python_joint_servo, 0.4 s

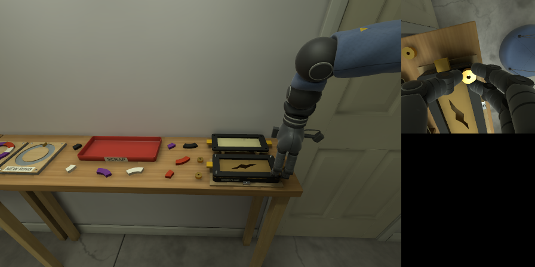R joints 129 45 -124 127 -70 18 3, 607 -244 948, -1 0 -100, -96 27 1, 11, tips 0 -20 176, 15 14 177, -15 13 178. Torso joints 581. Base. Head 2 35. Camera 144 -3 1413, 82 3 -58, 3 -100 0
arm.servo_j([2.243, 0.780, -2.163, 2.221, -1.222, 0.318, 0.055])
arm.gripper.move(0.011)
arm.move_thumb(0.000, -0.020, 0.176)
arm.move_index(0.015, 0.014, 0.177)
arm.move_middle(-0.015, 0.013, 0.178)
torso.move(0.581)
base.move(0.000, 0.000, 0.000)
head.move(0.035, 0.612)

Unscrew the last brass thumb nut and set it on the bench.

arm.servo_j([2.262, 0.768, -2.195, 2.220, -1.196, 0.323, -0.734])
arm.gripper.move(0.000)
arm.move_thumb(0.000, -0.007, 0.170)
arm.move_index(0.015, 0.004, 0.174)
arm.move_middle(-0.015, 0.003, 0.174)
torso.move(0.582)
head.move(0.033, 0.613)
